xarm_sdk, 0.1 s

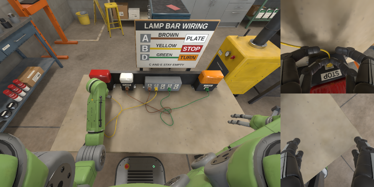R 280 -539 952, 24 -24 -94, -62 -79 4, 126, tips 18 -74 147, 18 74 147, -18 74 147, -18 -74 147. L 551 270 859, 46 23 -86, -1 97 25, 32, tips 18 24 131, 18 -24 131, -18 0 140, -18 13 142. Base. Head 0 54. Camera 101 -1 1491, 58 0 -81, 0 -100 0
right.set_servo_cartesian([280.3, -538.7, 952.2, 177.4, -19.7, -37.2])
right.set_gripper_position(850)
right.move_thumb(18.4, -73.9, 146.7)
right.move_index(18.4, 73.7, 146.7)
right.move_middle(-18.4, 73.7, 146.7)
right.move_ring(-18.4, -73.7, 146.7)
left.set_servo_cartesian([551.2, 269.8, 858.5, 163.8, 26.4, 173.5])
left.set_gripper_position(214)
left.move_thumb(18.4, 24.1, 130.7)
left.move_index(18.4, -23.6, 130.5)
left.move_middle(-18.4, 0.3, 140.1)
left.move_ring(-18.4, 13.1, 142.5)
base.move(0.0, 0.0, 0.0)
head.move(0.0, 54.3)

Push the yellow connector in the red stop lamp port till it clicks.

right.set_servo_cartesian([281.4, -538.7, 951.8, 177.3, -19.6, -37.2])
right.move_ring(-18.4, -73.6, 146.7)
left.set_servo_cartesian([559.4, 269.2, 858.3, 163.9, 26.5, 173.4])
left.set_gripper_position(211)
left.move_thumb(18.4, 24.0, 130.7)
left.move_index(18.4, -23.9, 131.2)
left.move_middle(-18.4, 14.1, 131.3)
left.move_ring(-18.4, -0.7, 136.5)
base.move(0.2, 0.0, 0.0)
head.move(-0.1, 54.3)
